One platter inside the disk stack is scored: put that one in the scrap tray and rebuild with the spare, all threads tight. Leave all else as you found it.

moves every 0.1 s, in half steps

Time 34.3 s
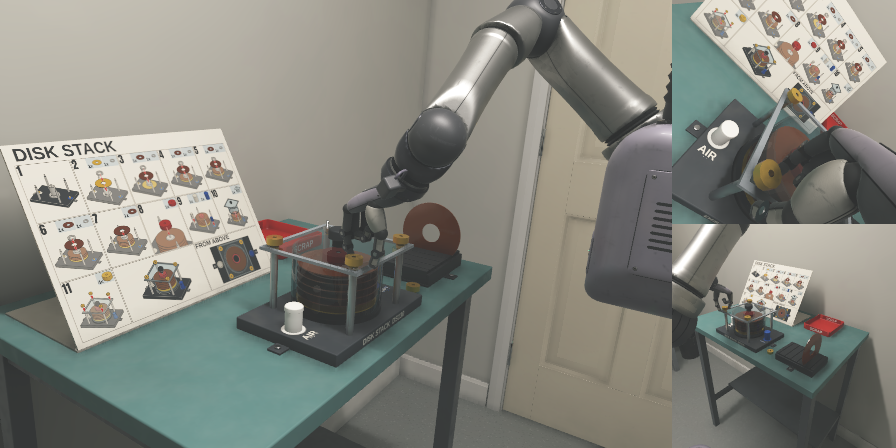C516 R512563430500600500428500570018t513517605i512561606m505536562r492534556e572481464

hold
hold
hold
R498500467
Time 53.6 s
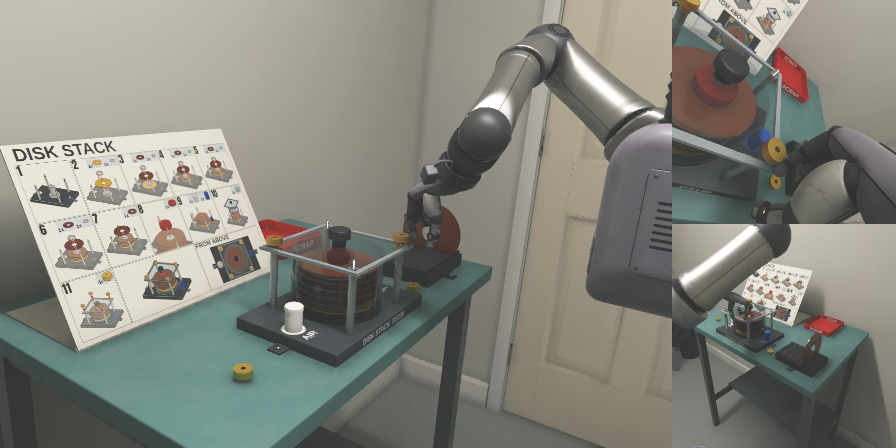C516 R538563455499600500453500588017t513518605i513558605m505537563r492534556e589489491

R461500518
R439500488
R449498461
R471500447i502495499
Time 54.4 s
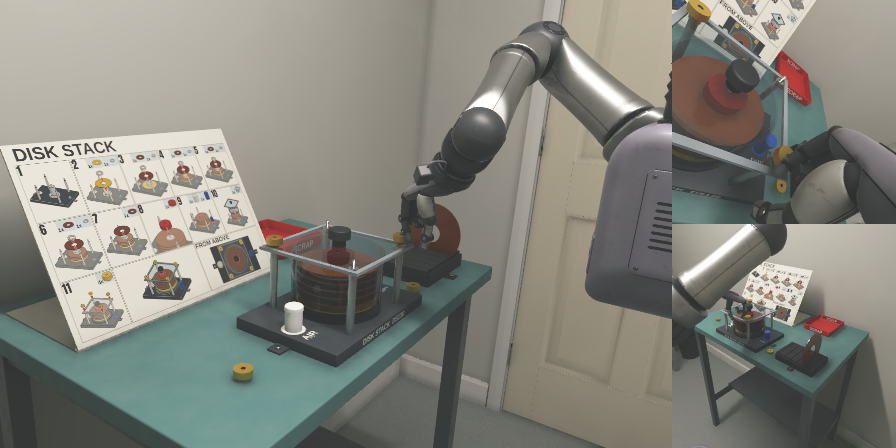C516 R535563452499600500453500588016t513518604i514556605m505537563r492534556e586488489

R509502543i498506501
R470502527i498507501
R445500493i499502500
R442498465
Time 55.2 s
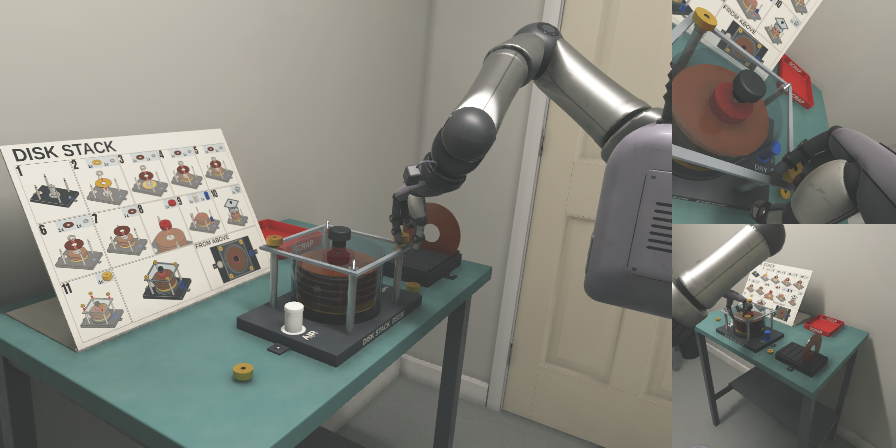C516 R533563451500600500453500588017t513518604i514558605m505537563r492534556e583489488

R548500539
R520500547
R477500529i498504501
R446500500i499504501
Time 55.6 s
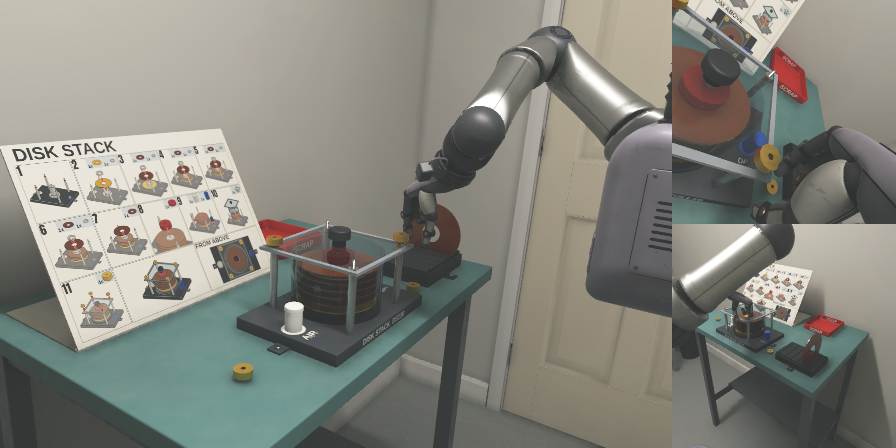C516 R536563458499600500453500588017t513518605i514558605m505537563r492534556e590489492

R443500470i499503501
R453498450i501500500
R494500452
R537498473i501491499
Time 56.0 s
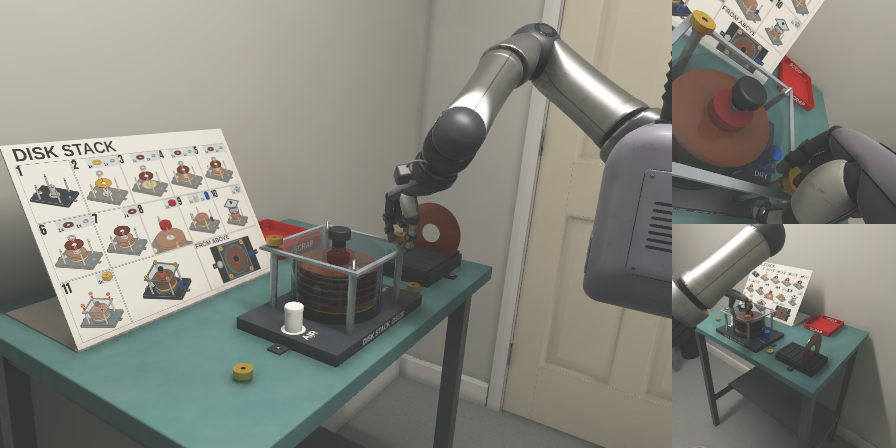C516 R530563452500600500453500588019t513518605i513562605m505537563r492534556e583489487

R560498508i500497500
R558500535
R526502546i499504501e542512536
R486502538i499506501
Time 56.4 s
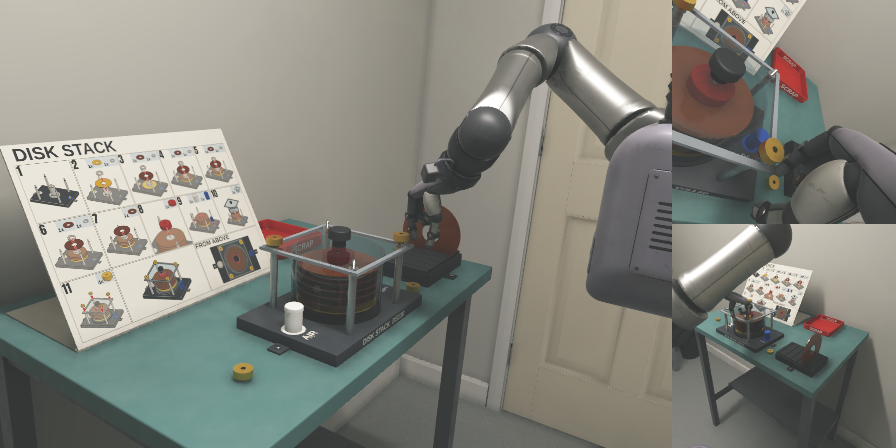C516 R538563457499600500453500588018t513518605i513560606m505537563r492534556e589489492

R450500507
R438498476i500501500
R457498455
R488500449i502493499
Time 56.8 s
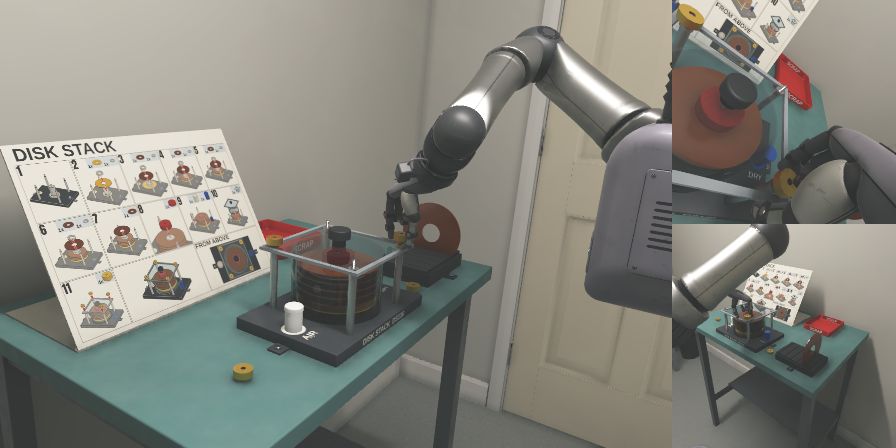C516 R529563454500600500453500589020t513518605i512565606m505537563r492534556e584490489

R530498470i501492499
R558498502i500497499
R557498530
R534500547i499504501
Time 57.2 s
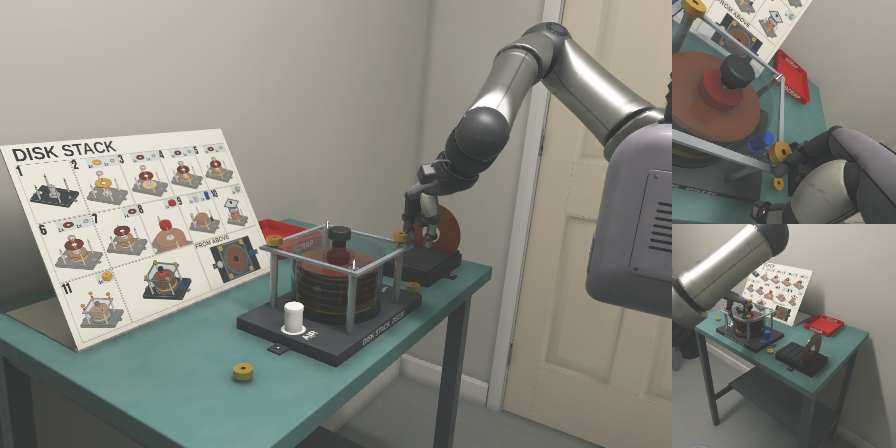C516 R537562454499600500453500588017t513518605i513558604m505537563r492534556e587489490

R486500545i499506501
R448500531i500503501
R449500515i500501500
hold
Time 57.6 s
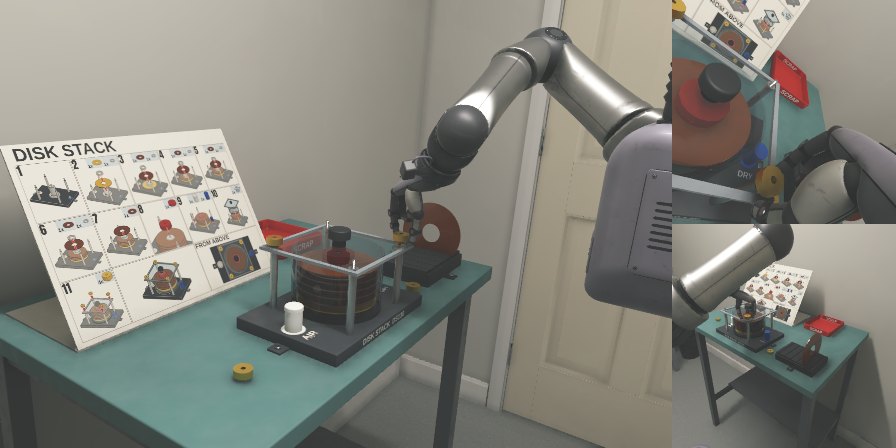C516 R531563460500600500453500588019t513518605i513562605m505537563r492534556e589490492

Ri500499500
hold
hold
Rt500504500i500496500
Rt500505500i500495500
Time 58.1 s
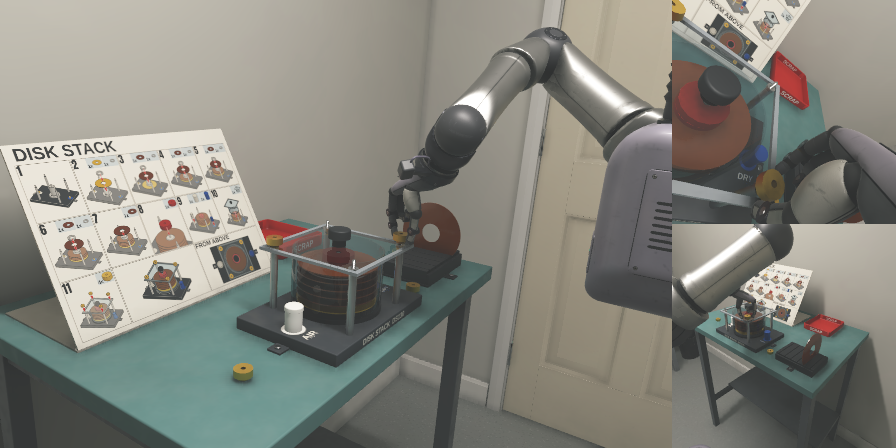C516 R531563460500600500453500588017t513518605i513560606m505537563r492534556e588490492

Rt500505500i500495500
Rt500505500i500494500
Rt500501500i500498500
Rt500506498i501493498m500500499r500500499
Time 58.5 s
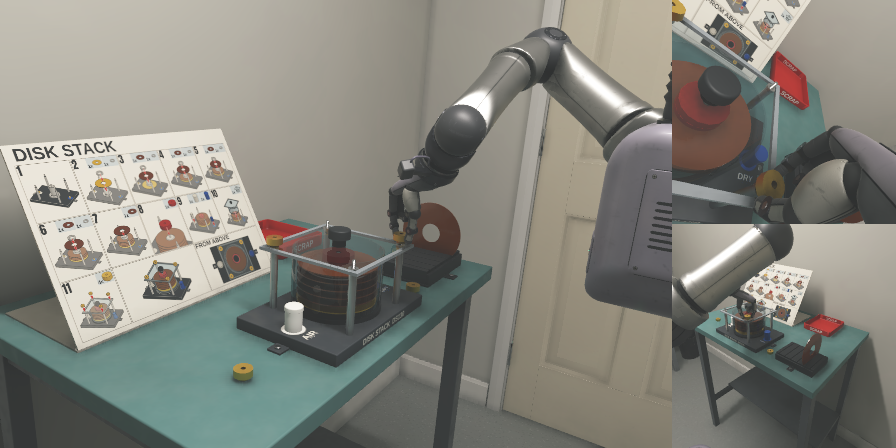C516 R531563460500600500453500588012t513522605i513557606m505537563r492534556e588490492

Rt501511497i502488496m500500497r500500497
Rt501514496i502485495
R500498497500496500500m500500497
R499496496500480500500t501514496m500500497r500500498
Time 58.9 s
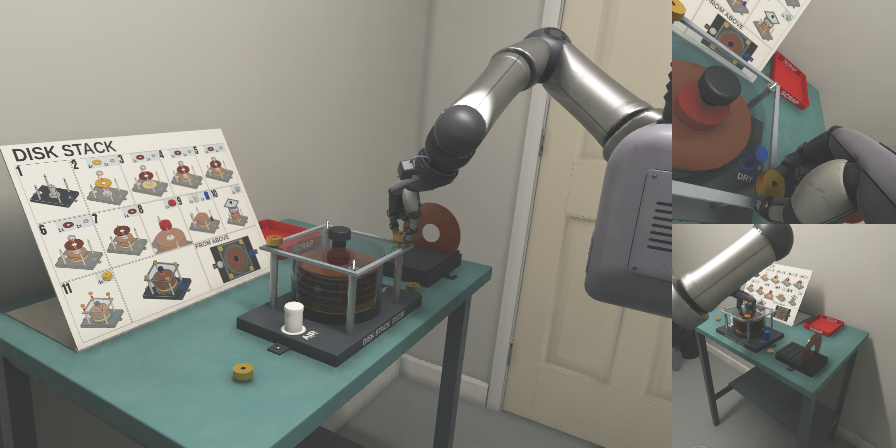C516 R531563460500600500453500588010t513523604i513555605m506537560r492534553e589490492

R500496497500458500500t500509498i501490498r500500498
R500496497500430500500t500505499i501494499m500500497r500500498e557520540
R500496497500410500500r500500498
R500498497501412502500i501493498m500500497r500500498
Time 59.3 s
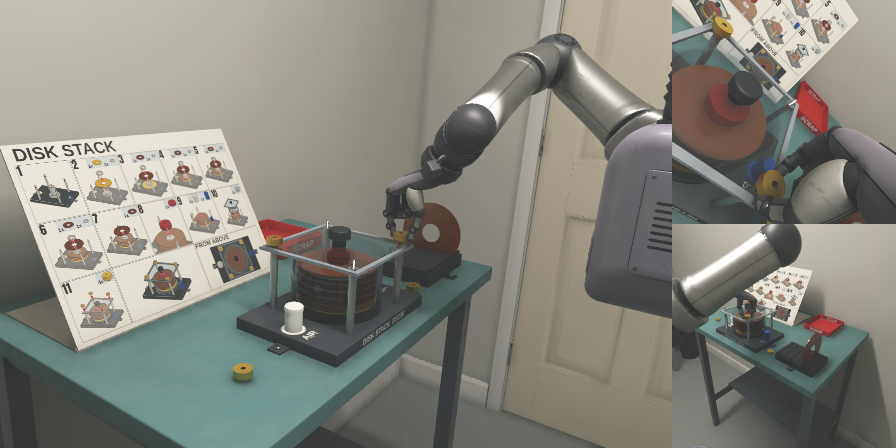C516 R530562460500600500425500566011t512523604i513556606m506537557r492534551e597493498

R500496497501428502500r500501498
R500482497501458502500t501507499i501491498m500501498
R497466492500480500500t501505499i501493498
R487452475500492500500
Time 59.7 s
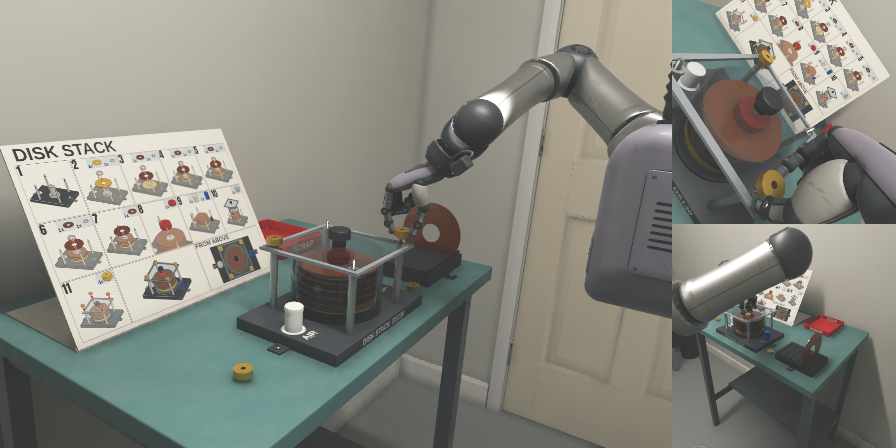C516 R531561460500600500408500538011t513523604i512556605m506537554r492535549e605495502

R469450451500494500500t500506498
R447466417500490500500i501494499m500500501e422468455
R427486390500486500500e391474439
R417500373500484500500e376484425
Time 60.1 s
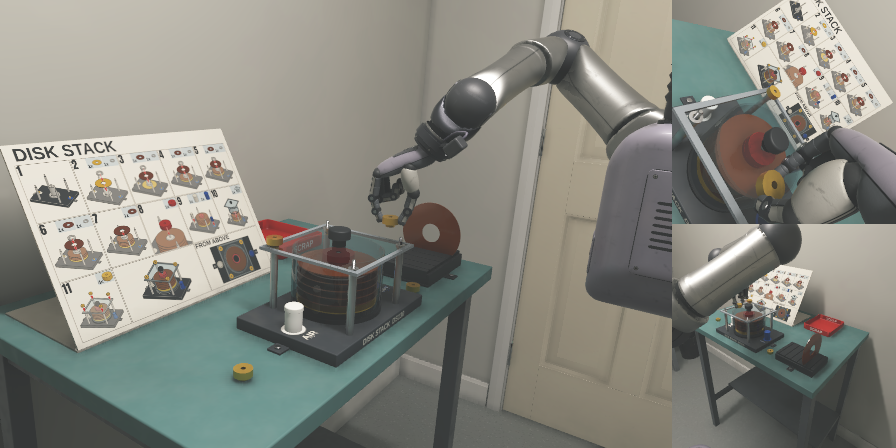C516 R523553448500600500405500532011t513523604i513556605m506538555r492535549e594490495

R413504368500484500500t500508499i501492498e379492413
R415504367500484500500t500509498i501490497m500500499r500501499e387502407
R417506367500484500500t500510498i501489497
R416504368498484501500t500512497i502488497m500500498
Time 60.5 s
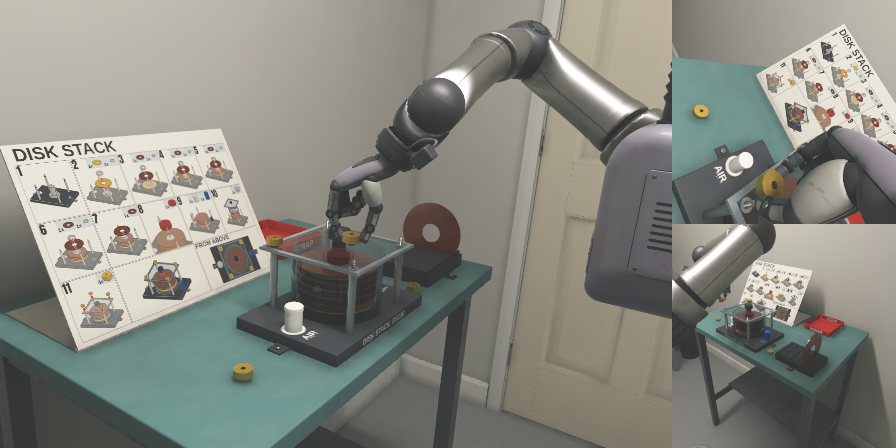C516 R508554425500600500403500523011t513523604i512555605m506538554r492536548e574489479

R416506368498484501500t500513496i502487496r500500499
R415514371498482501500t501514496i503486496
R420530378500484503500i502486496
R435568401500488503500
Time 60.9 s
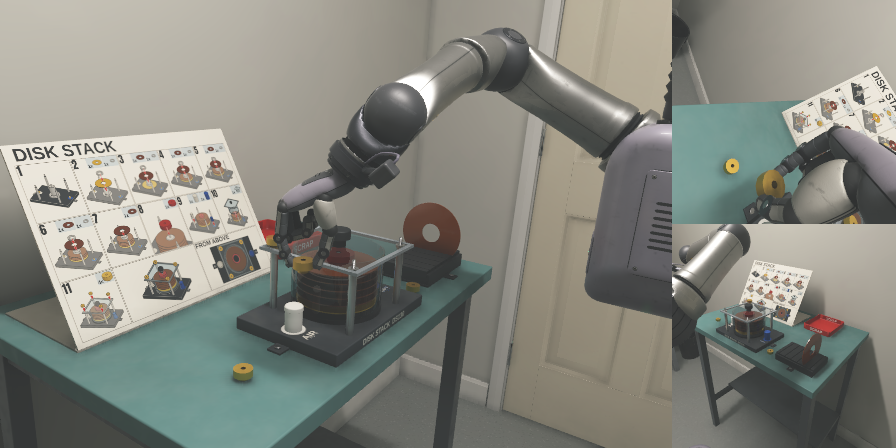C516 R493557402501600500401501513010t513523604i513555605m506538553r492536547e560495459

R454606430500492503500
R474634465
R489642485e467594482
R497628500500498500500e474604505
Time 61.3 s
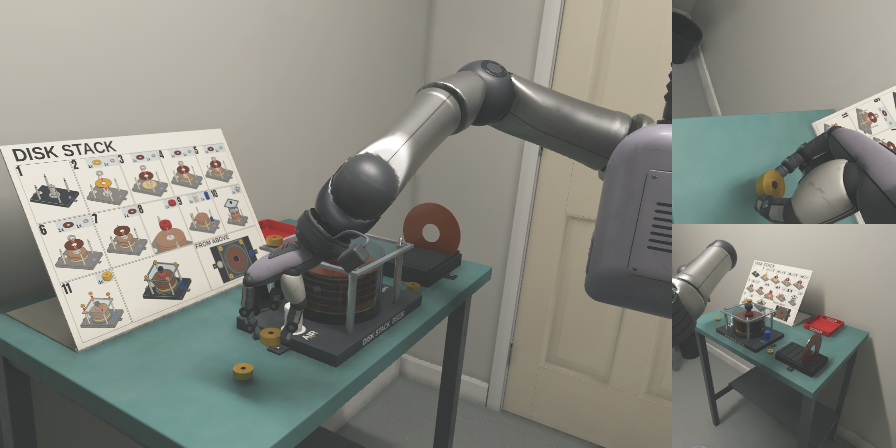C516 R487578392500600500400500509010t513523604i512555605m506538553r492536547e552508449

R501604502e482594509
R501570502e491564504
R503542500e496538501
R502520499e498520501
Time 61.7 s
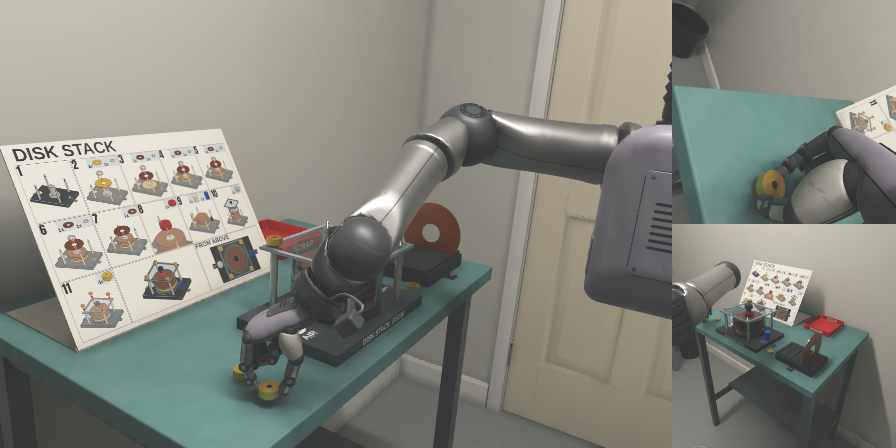C516 R487593392501600500400501508010t513523604i512555605m506538553r492536547e550522450

Re501510504
hold
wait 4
R501498502
hold
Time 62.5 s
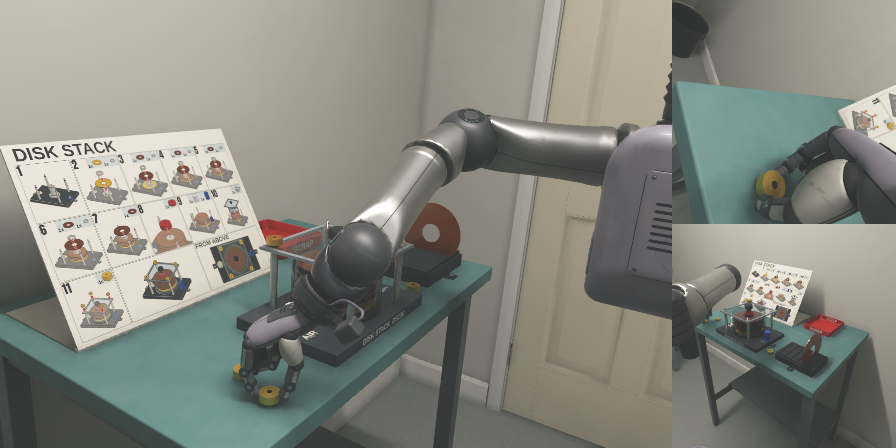C516 R487594392500600500400500508010t513523604i512555605m506538553r492536547e550523450

hold
hold
Rt500510497i502489497
Rt500503499i501496499
Rt500499500i500501500
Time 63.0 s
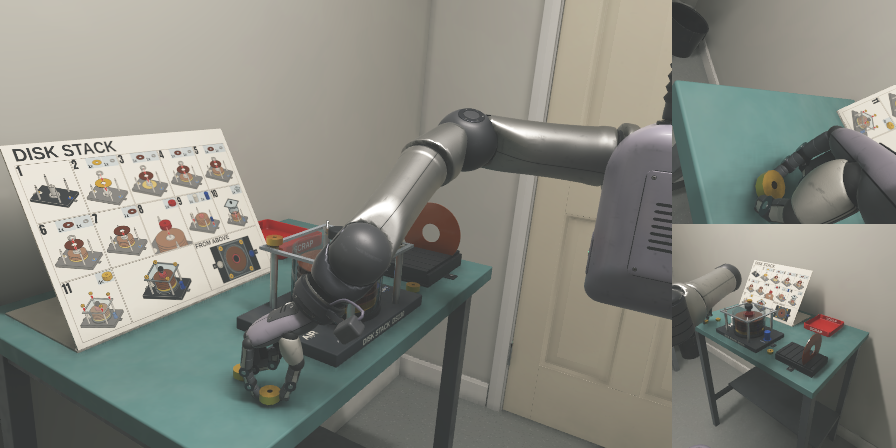C516 R487594392500600500400500508012t512522604i513556605m506538553r492536547e550523450

Rt500498500i500502500
Rt500497500i500503500
Rt500496500i500504500
Rt500496500i500504500m500499504r500499504
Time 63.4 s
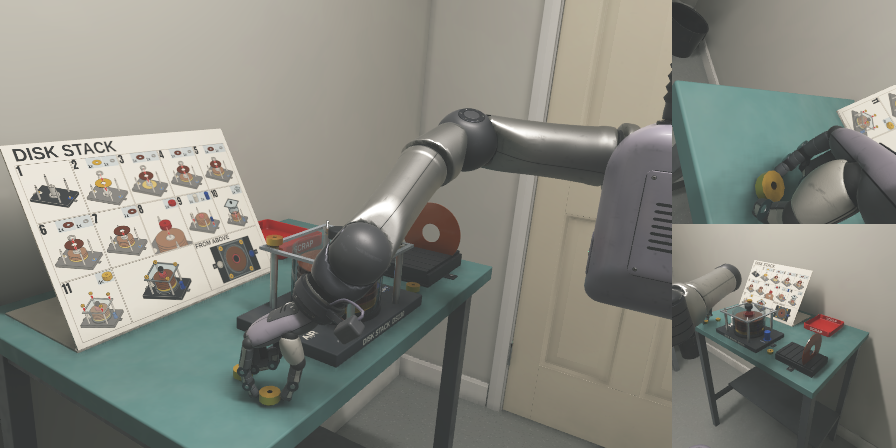C516 R487594392500600500400500508017t512519604i513560605m506538553r492536547e550523450

Rm500498506
Rm500499507r500500505
Rm500500505r500499505
R502496499m500501504
